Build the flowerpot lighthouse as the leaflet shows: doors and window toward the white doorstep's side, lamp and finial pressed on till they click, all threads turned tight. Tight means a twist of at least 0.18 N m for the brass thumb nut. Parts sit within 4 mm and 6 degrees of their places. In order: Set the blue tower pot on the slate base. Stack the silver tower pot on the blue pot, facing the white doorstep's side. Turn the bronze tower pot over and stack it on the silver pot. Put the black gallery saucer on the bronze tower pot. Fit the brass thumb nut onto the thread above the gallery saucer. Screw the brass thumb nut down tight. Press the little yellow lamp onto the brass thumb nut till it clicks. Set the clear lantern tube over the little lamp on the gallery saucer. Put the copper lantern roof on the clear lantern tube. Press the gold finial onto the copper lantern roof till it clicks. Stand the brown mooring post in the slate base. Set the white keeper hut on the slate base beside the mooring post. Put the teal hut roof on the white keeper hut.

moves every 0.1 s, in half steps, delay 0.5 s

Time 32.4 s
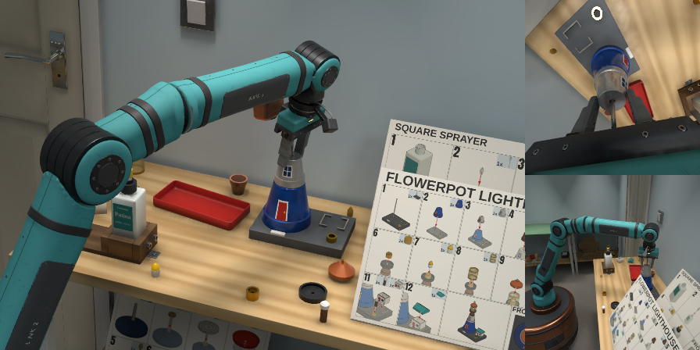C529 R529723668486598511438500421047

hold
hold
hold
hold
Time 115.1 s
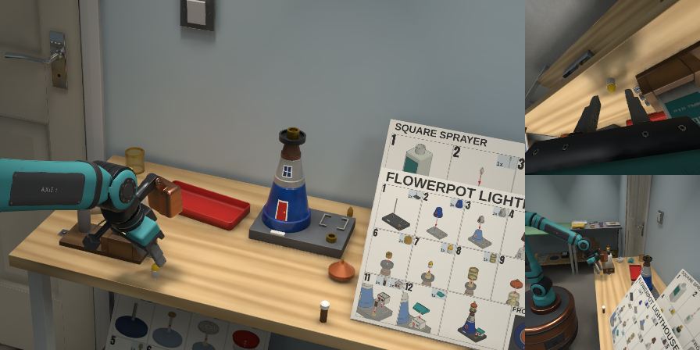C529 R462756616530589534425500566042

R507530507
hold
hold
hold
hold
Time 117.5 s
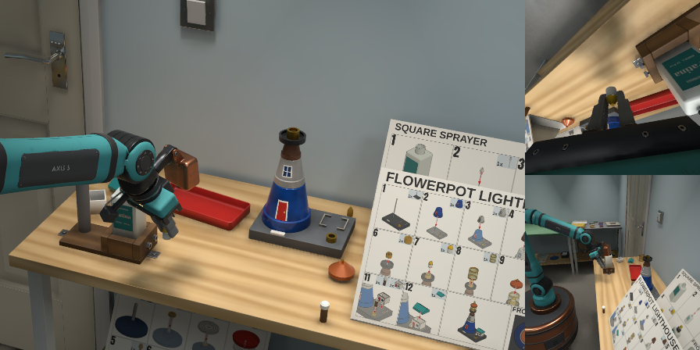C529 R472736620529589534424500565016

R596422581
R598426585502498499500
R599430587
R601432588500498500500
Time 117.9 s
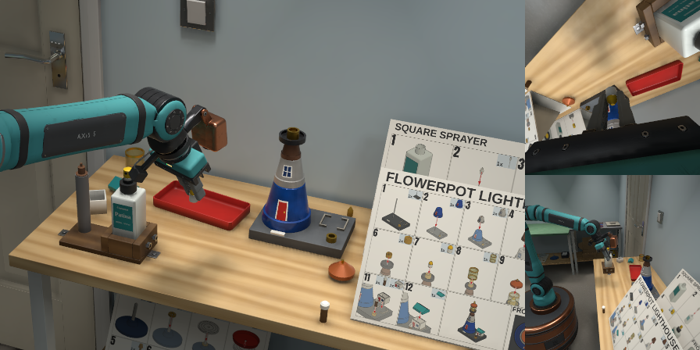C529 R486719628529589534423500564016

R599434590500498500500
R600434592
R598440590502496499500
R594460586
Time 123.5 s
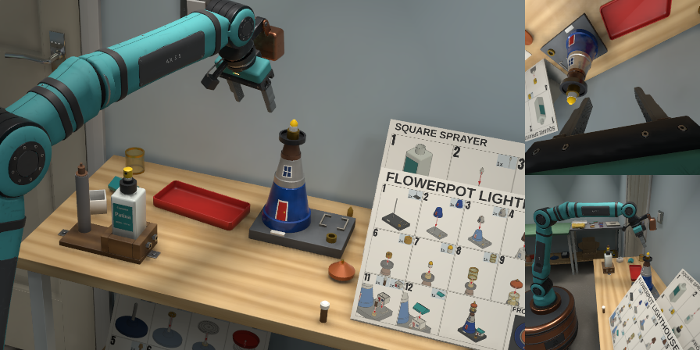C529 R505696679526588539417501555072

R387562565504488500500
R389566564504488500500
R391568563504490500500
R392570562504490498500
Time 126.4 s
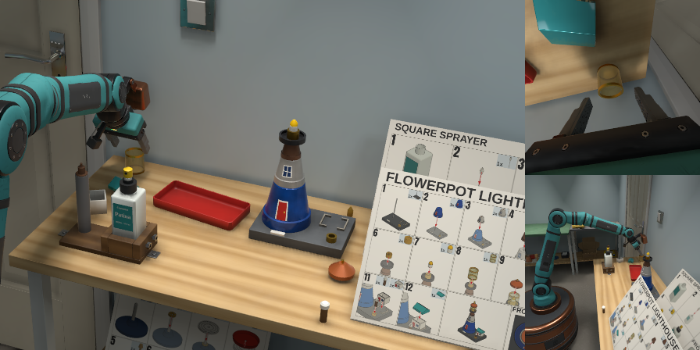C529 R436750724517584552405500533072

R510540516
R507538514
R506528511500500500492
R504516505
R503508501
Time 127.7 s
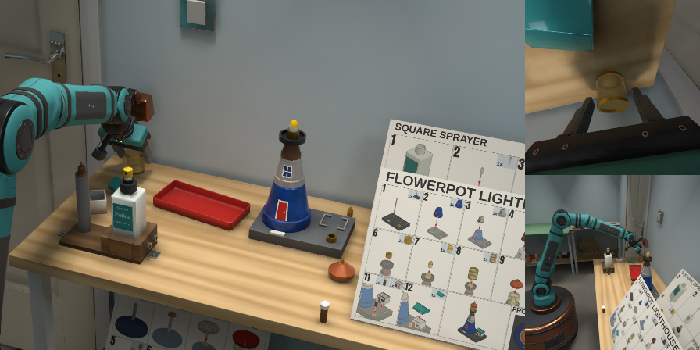C529 R438759728517584551405500533054

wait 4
R501474497
R503450497
R515422488
R532406476500502500500
R555400462502506499500
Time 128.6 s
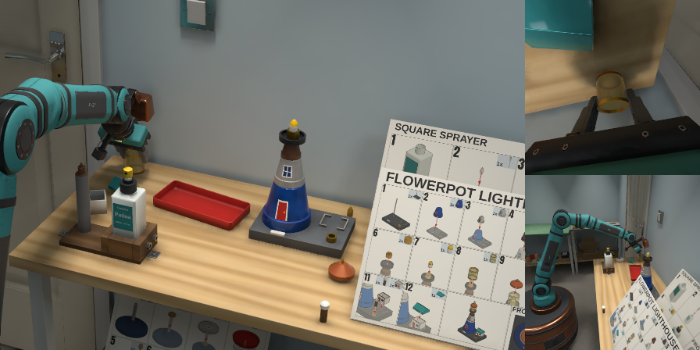C529 R438759728518584551405500533047

R574400451500508500500
R586404444500510500500
R593404440500510500500
R595408435500510500500
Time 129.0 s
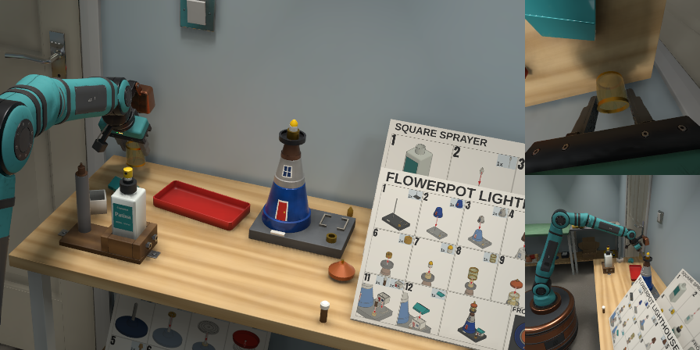C529 R439750727518584551406500533047

R599410435499512498500
R600412433499512498500
R601416432499512498500
R603420431500510500500
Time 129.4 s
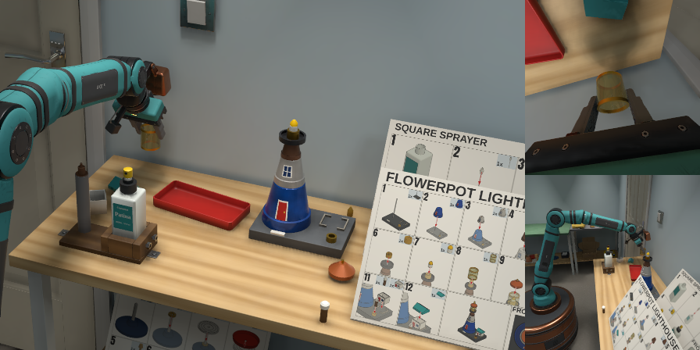C529 R450737720519584551407500537047

R604420431502510499500
R606424430500510500500
R606426431500512500500
R607426428500512500500
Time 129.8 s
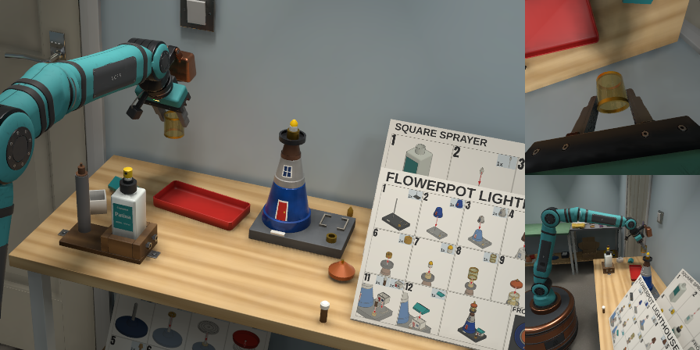C529 R467722709523584549410500543047

R607428429499510498500
R607428428501510497500
R607430429499510498500
R607430429500512500500
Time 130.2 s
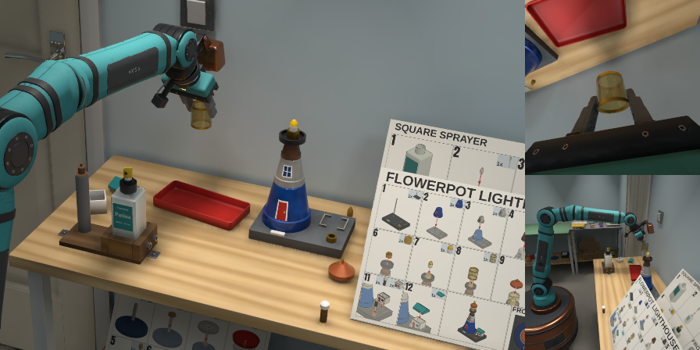C529 R482711700525584548412500547047

R607428430500512500500
R607430430500512500500
R606432428499510498500
R601454431499510498500
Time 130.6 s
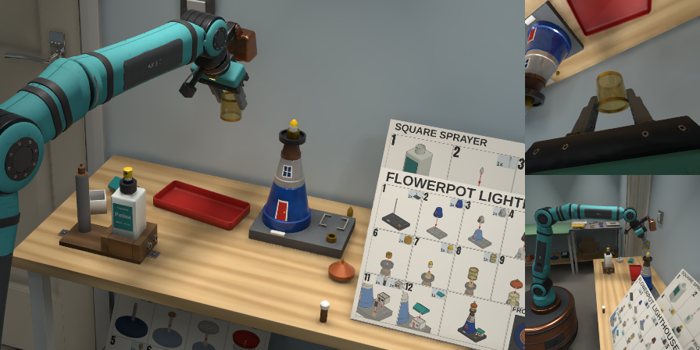C529 R501699687528584546415500552047

R591480438499508498500
R564520456
R538548474502504499500
R515562486
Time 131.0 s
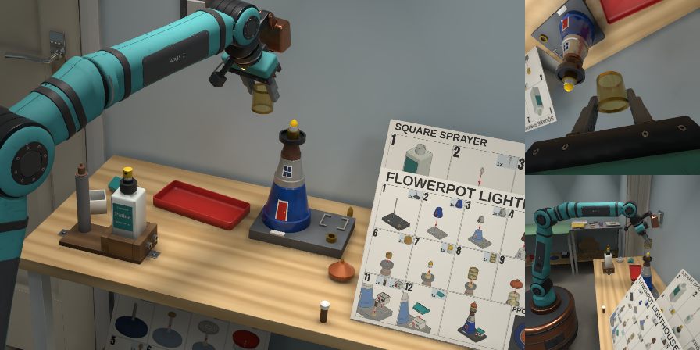C529 R518688677531584545418499558047

R504558495
R499540498
R497522500
hold
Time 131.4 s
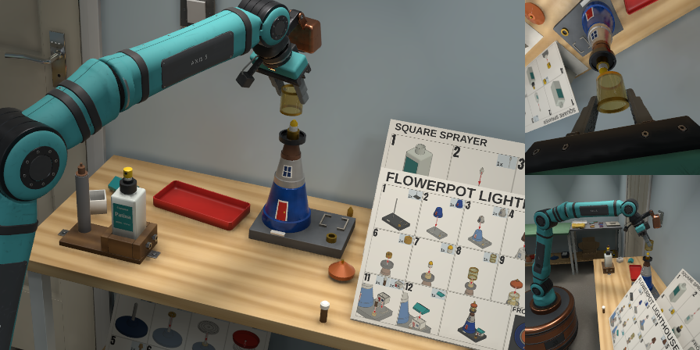C529 R530689669532584543420500560047

hold
hold
hold
hold
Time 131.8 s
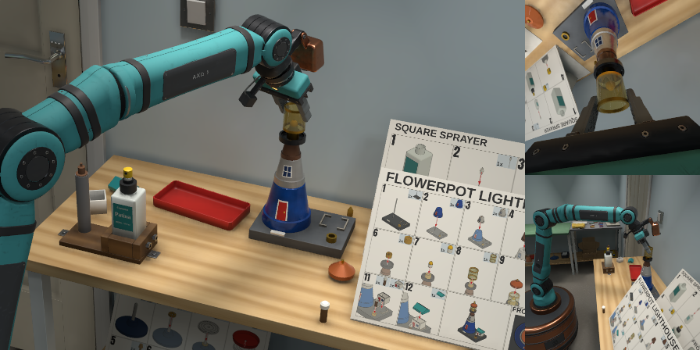C529 R531696668533584544421500561047

hold
R497498500
R496498501
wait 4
R498498497505500496500
R496502495508500494500
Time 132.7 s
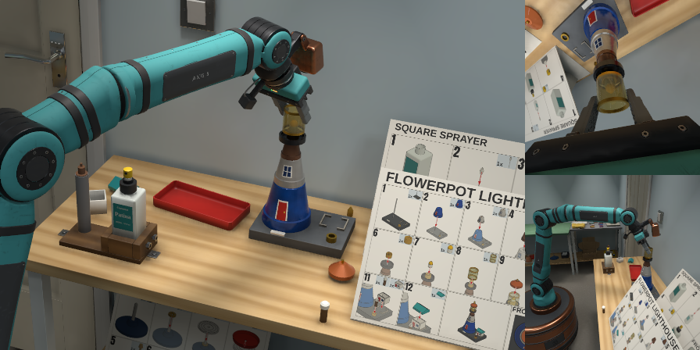C529 R531697668533584544421500561047

R495502494511500491500
R496502495511500491500
R498504497
R498506497
R498506497
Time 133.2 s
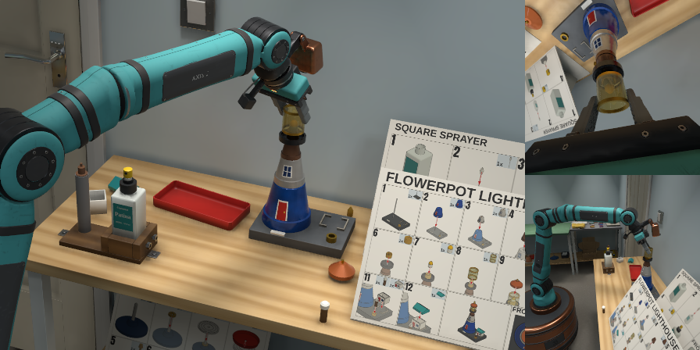C529 R531697669533583544421500561047

R496502495
R495500496497500502500
R496502498492500506500
R498504501488500507500
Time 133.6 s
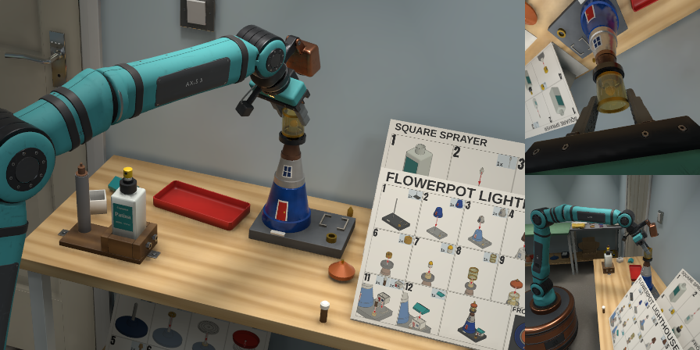C529 R530698668537579549421499561047

R501506502489500509500
R501506502492500506500
R500504500
R498502501
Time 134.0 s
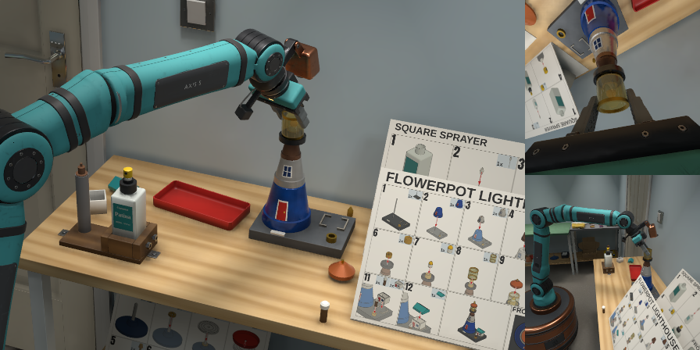C529 R530699667537580548421499561047

hold
hold
hold
hold
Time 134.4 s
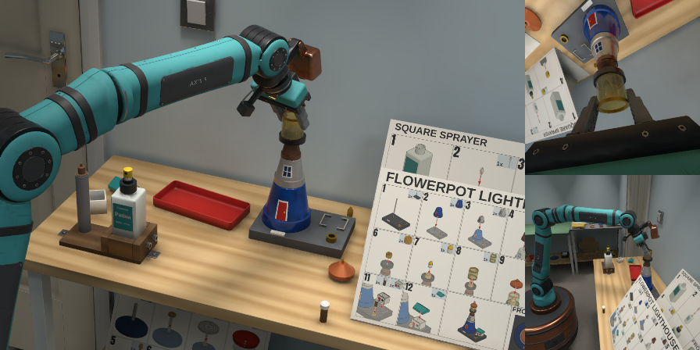C529 R531700668533583544421500561047

R499500498500500500512
hold
R499498498
hold
hold
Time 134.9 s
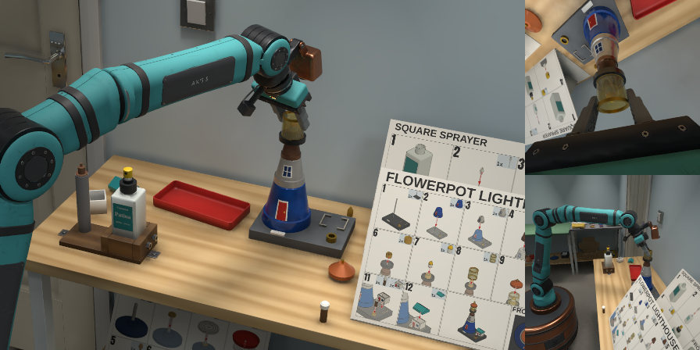C529 R531701668533584543421500561047

hold
R492476493
R488454484
R483430475
R483424465502504499521
R498444441503512498500
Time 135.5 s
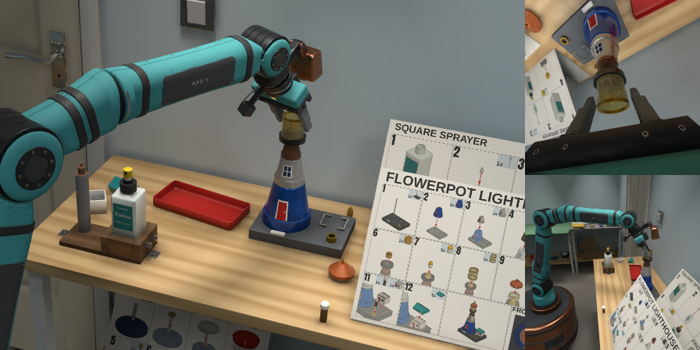C529 R531701668533584543421500561059

R518478418504522495500
R536526404505530493500
R546560400506536492500
R547590407506540492500
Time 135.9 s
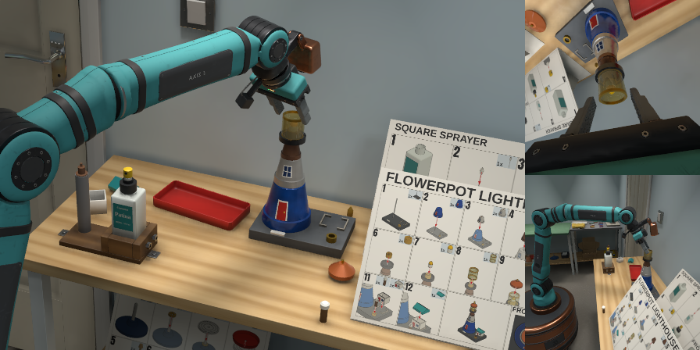C529 R529693665533584543421500561071

R546604413506542491500
R543616421504542490500
R538622425503542490500
R535626432505540489500
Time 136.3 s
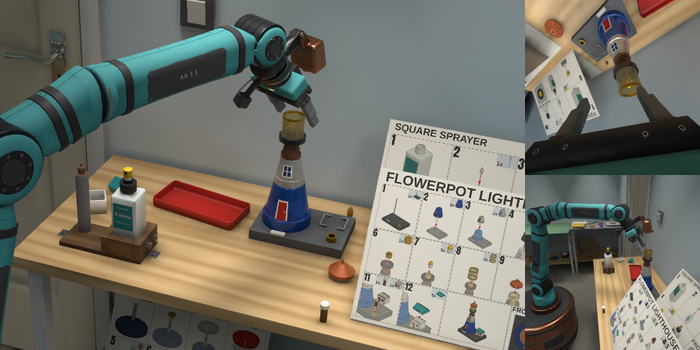C529 R533694652541582540430500572080

R532628435505540489500
R530632439504540488500
R529632443502538490500
R532628452504534491500
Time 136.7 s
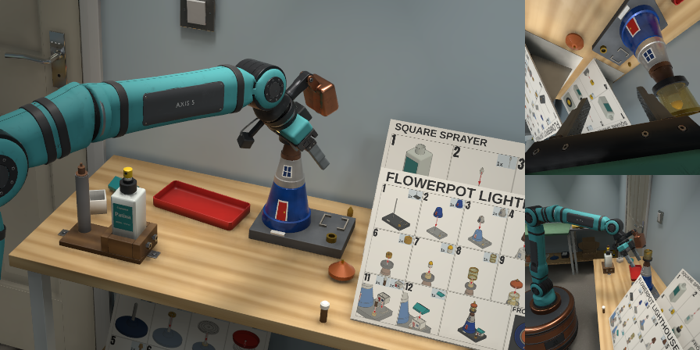C529 R541711639553578532448500586080

R534620463503528492500
R533600478
R529578491500510498500
R519546496
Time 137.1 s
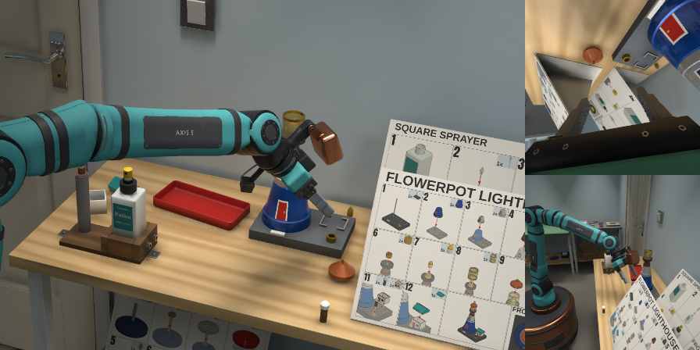C529 R546732629563574521468500595080

hold
hold
hold
hold
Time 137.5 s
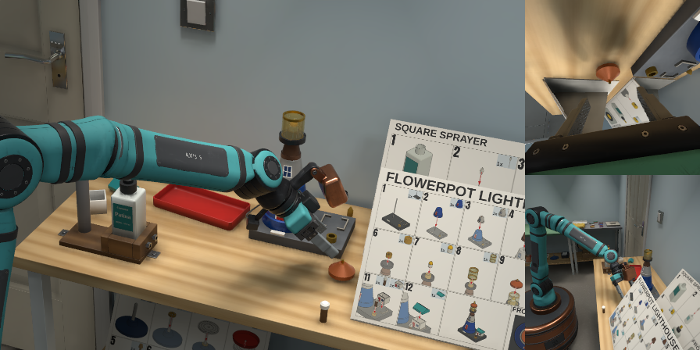C529 R551748625568572514479500598080

R508514502
R516530503
R526548505
R529554506
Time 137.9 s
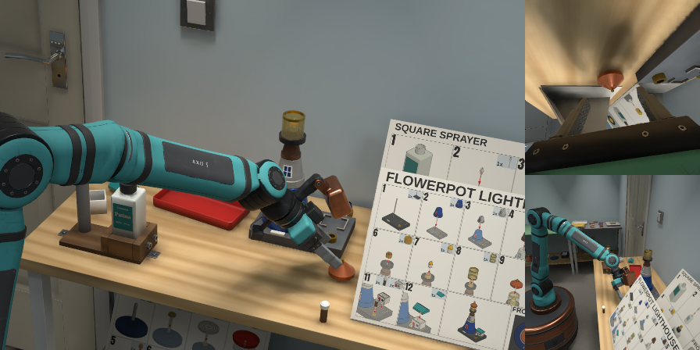C529 R553753624568572514481500598080

R527550505
R522538504500500498492
R512524502
R506512501
hold
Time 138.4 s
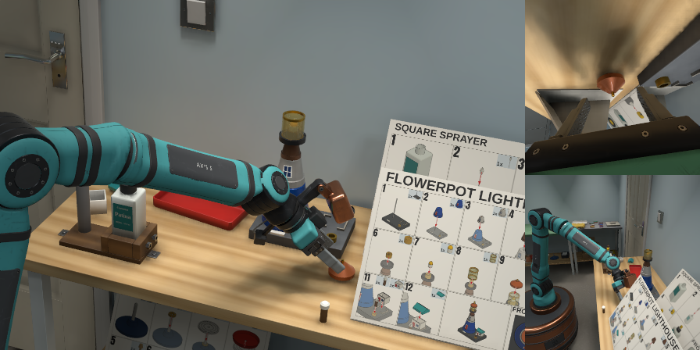C529 R555756625568572513481500598080

hold
hold
R498498500500500500460
R498496500500500500460
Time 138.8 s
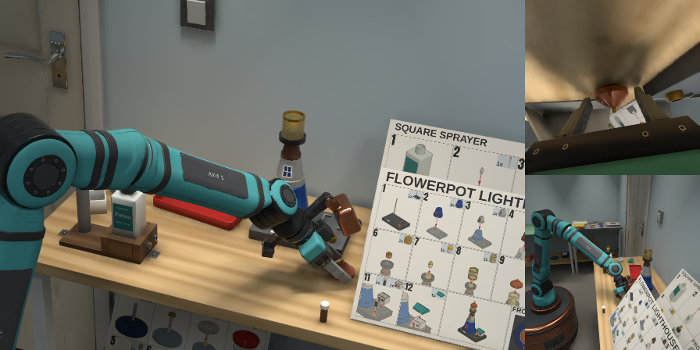C529 R560764626568572513481500598072

R498496500500500500460
R498496500500500500490
R498496500500500500490
R498496500500500500490
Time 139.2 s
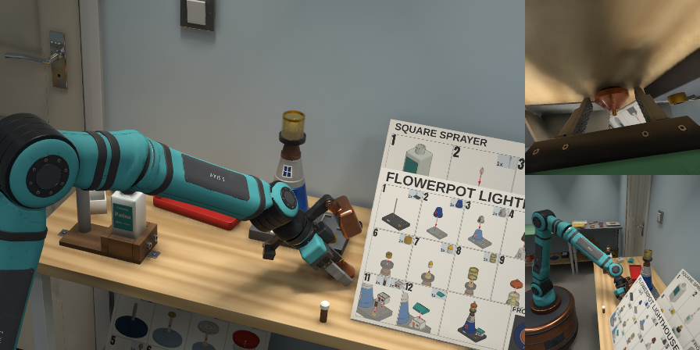C529 R560765626568572513481500598066

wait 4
R492472500
R483444503500498500500
R466410506500494498500
R449386510500490498500
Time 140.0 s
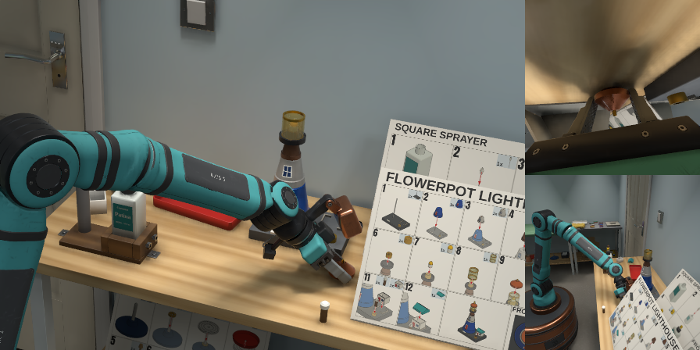C529 R560765626568572513481500598054

R436374515500488498500
R431366515500488498500
R430366516502486499500
R430366517502486499500
R430364520501486498500
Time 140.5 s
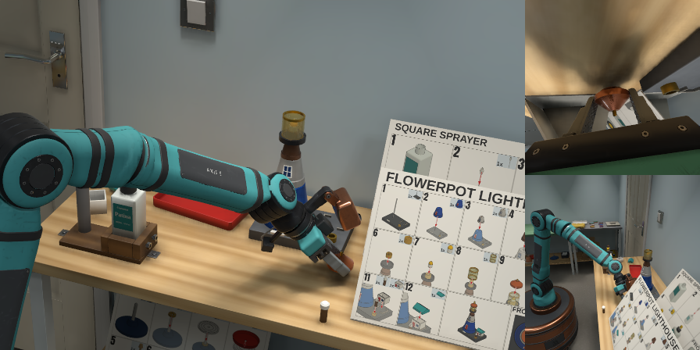C529 R557756626568572514479500598054

R431362521501486498500
R434364523500484500500
R440364528500484500500
R449368547500480500500
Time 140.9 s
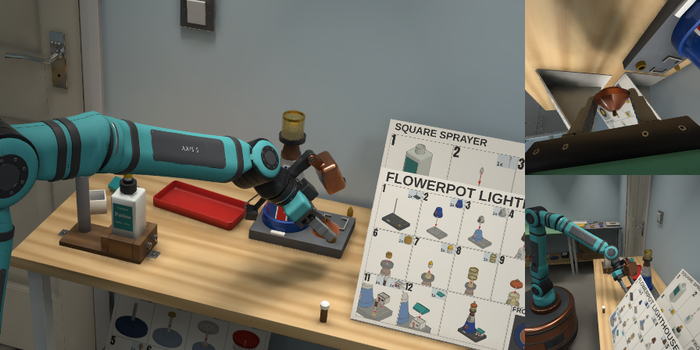C529 R548738629568571519473500596054

R460380570500474500500
R474398598499468502500
R487418619501464503500
R494436634501460503500
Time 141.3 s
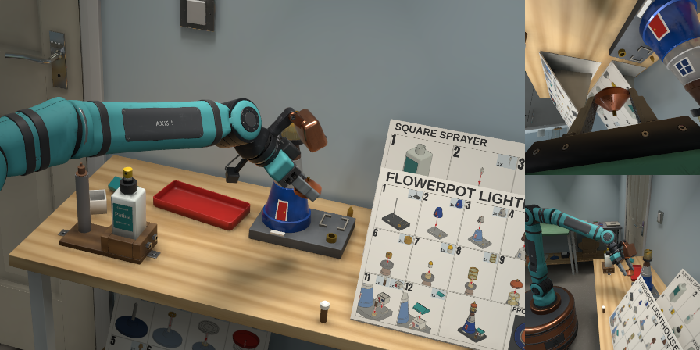C529 R536715632566571525465500594054

R500450636501460503500
R502472611500468500500
R501492580500476500500
R500502544
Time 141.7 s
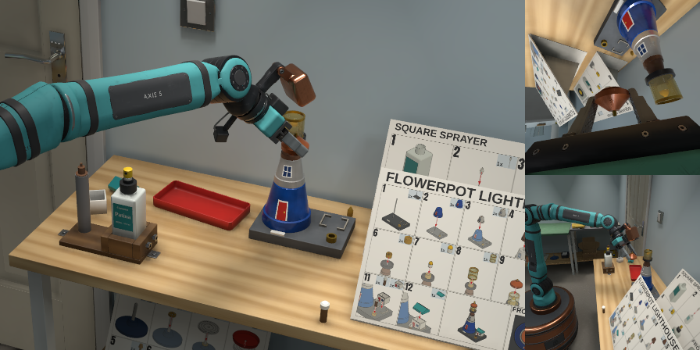C529 R531698642563571532454501589054

hold
hold
R499500501
hold
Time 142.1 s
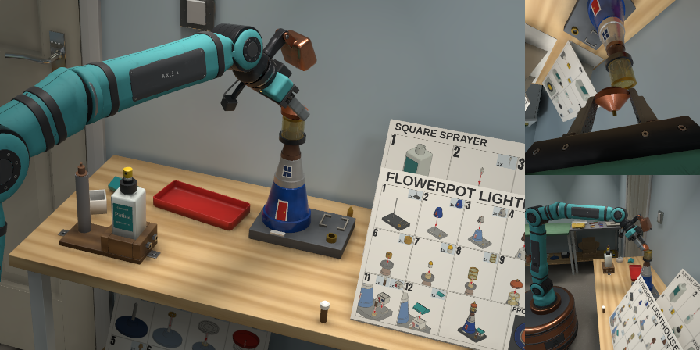C529 R530690664553572544436501577054

hold
hold
hold
R497506497
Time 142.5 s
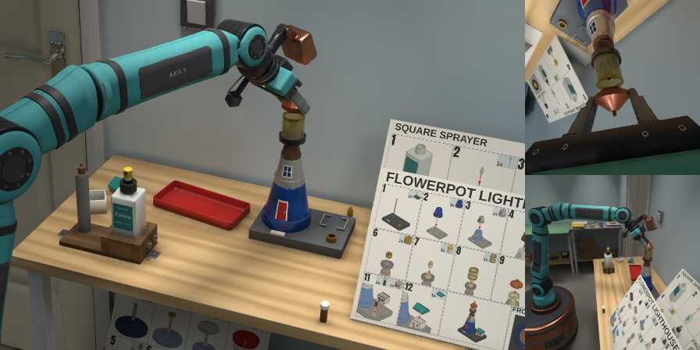C529 R531690668551572546433500574054

R497514497501500499500
R497518497
R499518499
R499516499
R499512499
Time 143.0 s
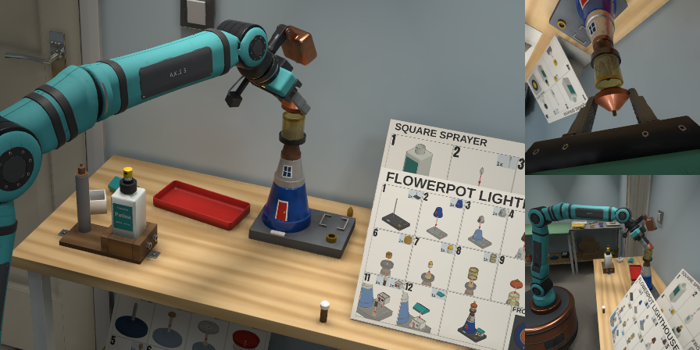C529 R531690668551572546433500574054

R499508499
hold
hold
hold
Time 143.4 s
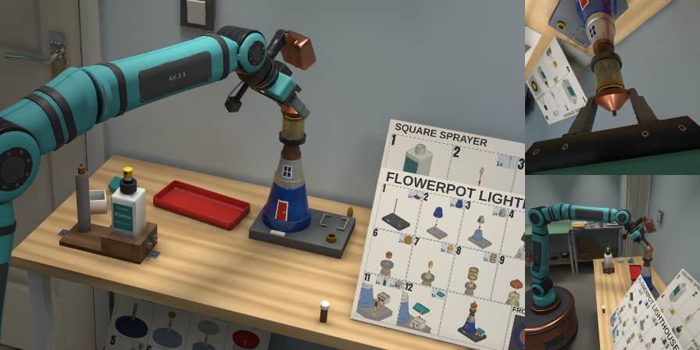C529 R530693668552572547433500574054

R499500499500500500512
hold
hold
hold
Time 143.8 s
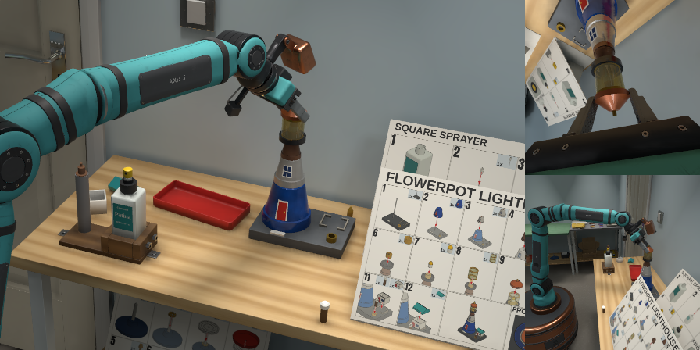C529 R531695668552571547433500574054

hold
hold
R490476491
R481456483
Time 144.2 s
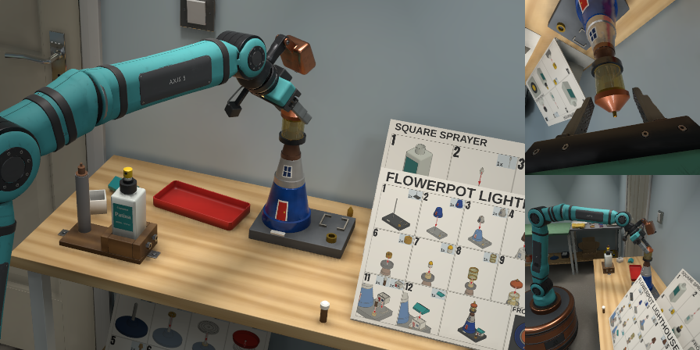C529 R531695668552572547433500574066

R470434473
R466424469500500500472
R464418468497498503500
R472422472495496506500
R510448492488486510500
R554480518485476513500
R596508542486468512500
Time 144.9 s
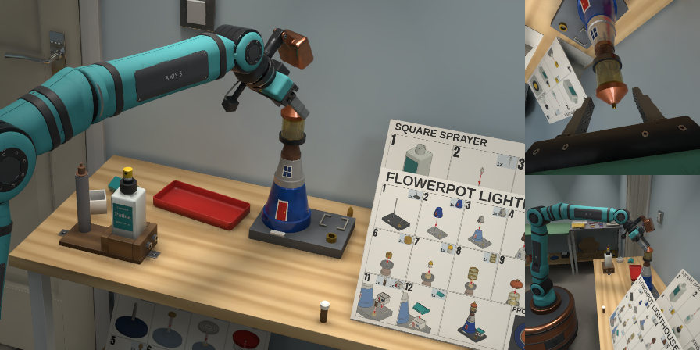C529 R528689665552572547433500574063

R617524554490464510500
R620532554495464507500
R619542553498464504500
R608564550500468503500
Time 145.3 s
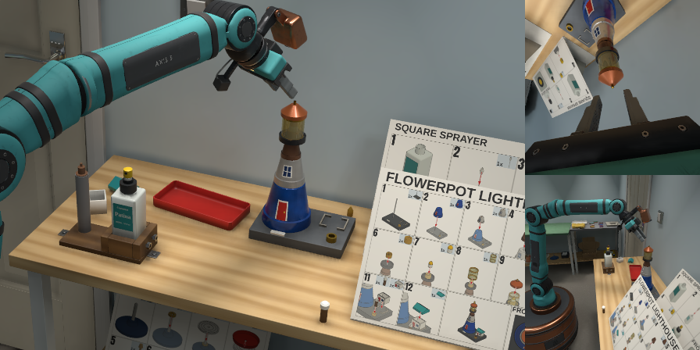C529 R524679662549574546431501572038

R596586545500474500500
R576608539500480500500
R560622531500484500500
R544632525
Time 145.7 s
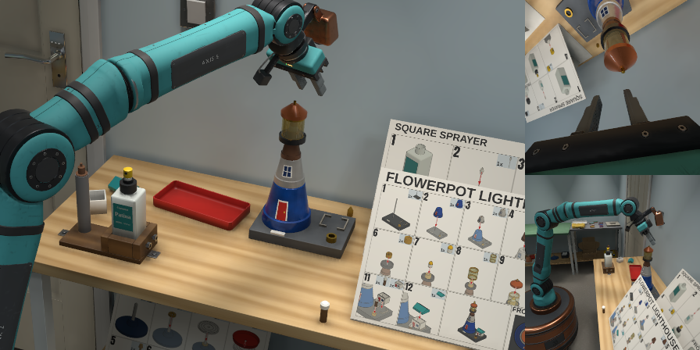C529 R543682670534580549418500557038

R529640519500494500500
R517642514
R511644510500498500500
R509646509
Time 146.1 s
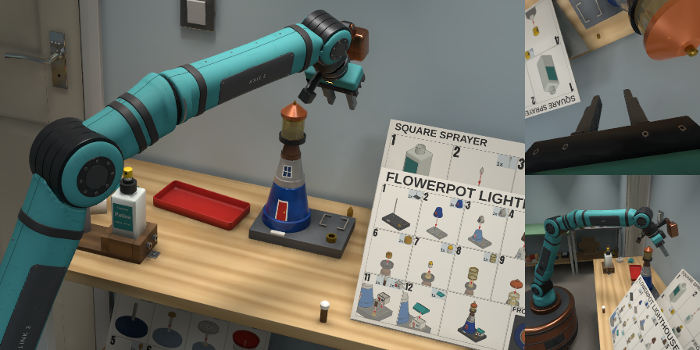C529 R559696677526581553410500544038

R508644508
R506642508
R506636508
R506616508
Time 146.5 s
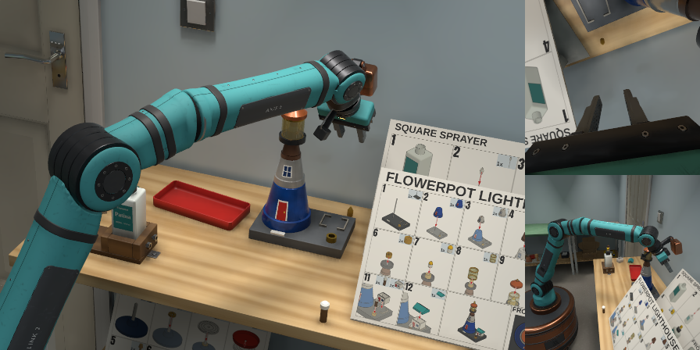C529 R564719681524581554409500541038

R504588509
R501552506
hold
R498508501
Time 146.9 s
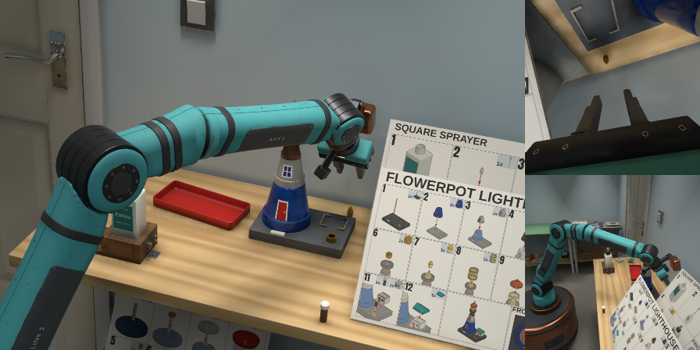C529 R566742682523581554409500540038

hold
hold
hold
R503516507
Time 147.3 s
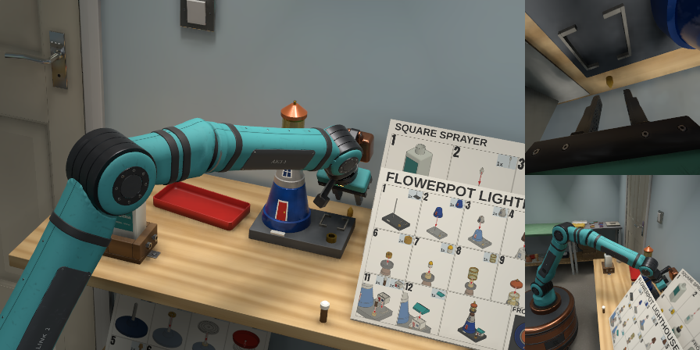C529 R567756684523581554409500540038

R509534516
R511546519
R508542518499500498492
R504528514
hold
